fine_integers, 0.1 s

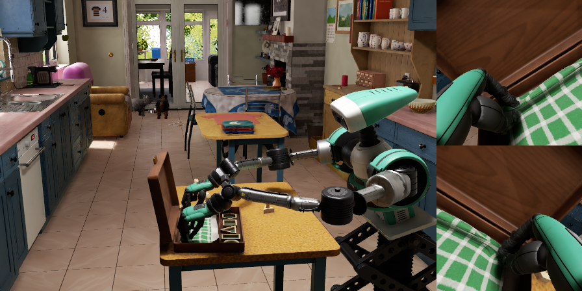R 765 -64 37, 26 8 -96, 96 -10 25, 0, tips 15 41 124, 24 47 125, 6 52 125, -10 43 56, -22 42 51. L 789 131 35, 23 -14 -96, -96 14 -25, 0, tips 14 -35 124, 24 -49 125, 6 -51 125, -10 -43 56, -22 -42 51. Base. Camera 881 1632 714, -13 -96 -24, -99 13 0
76549,-6426,3697,22209,20233,3767,0,1530,4125,12380,2382,4727,12462,598,5208,12544,-997,4284,5602,-2182,4191,5096,78936,13074,3486,-19641,23082,-3903,0,1418,-3534,12435,2368,-4887,12527,636,-5065,12486,-966,-4283,5586,-2191,-4184,5080,0,0,0

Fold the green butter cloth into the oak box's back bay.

76626,-6885,3500,22187,20219,3711,0,1641,5332,11916,2154,4186,12293,591,4599,12232,-1008,4307,5584,-2146,4191,5090,78922,12964,3412,-19648,23086,-3906,0,1629,-5108,11908,2121,-4105,12236,542,-4547,12132,-1016,-4238,5602,-2130,-4105,5153,-1,-4,1
